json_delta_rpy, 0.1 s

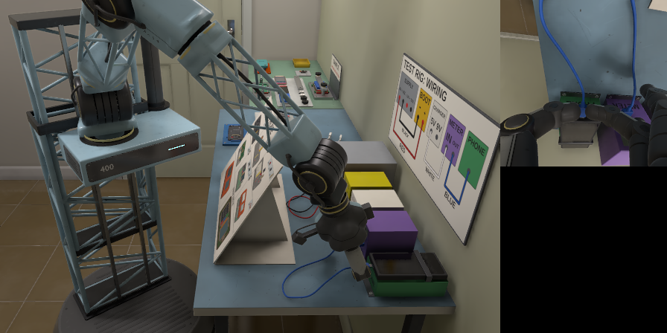R 760 265 55, 15 36 -92, -85 52 6, 5, tips 0 -16 159, 30 94 176, 0 12 161, -30 94 176. Base. Camera 1170 -339 683, -70 53 -49, 60 80 1

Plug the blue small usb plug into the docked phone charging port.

{"arm": {"grip": 0.00}}
